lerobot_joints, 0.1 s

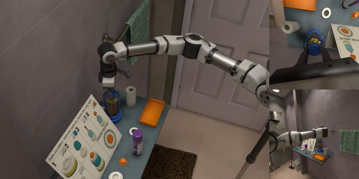R joints 30 92 -84 70 -91 96 -157, 868 48 175, 1 -1 -100, -28 96 -1, 38. Torso joints 624. Camera 514 788 1037, 22 -66 -72, -95 -31 0
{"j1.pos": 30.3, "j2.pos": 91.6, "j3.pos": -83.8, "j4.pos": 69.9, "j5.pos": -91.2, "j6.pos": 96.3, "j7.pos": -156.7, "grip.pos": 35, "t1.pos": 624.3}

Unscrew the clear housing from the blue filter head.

{"j1.pos": 29.8, "j2.pos": 91.6, "j3.pos": -83.7, "j4.pos": 68.2, "j5.pos": -90.2, "j6.pos": 97.0, "j7.pos": -168.7, "grip.pos": 46, "t1.pos": 624.4}
